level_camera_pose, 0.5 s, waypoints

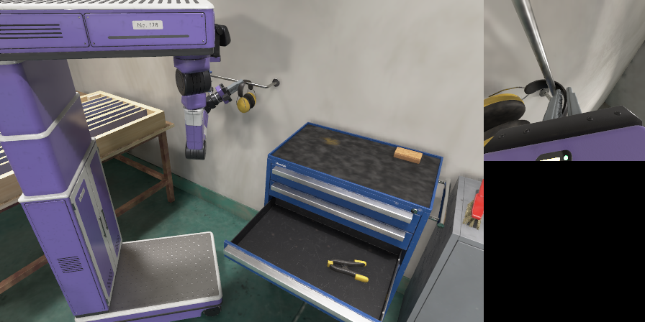R 6 523 1706, 85 -49 19, -39 -83 -41, 13. Camera 1015, 1 52 85, 100 -1 0
R501631676585451519461417459013

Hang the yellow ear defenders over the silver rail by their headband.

R502631676585451519461417459029
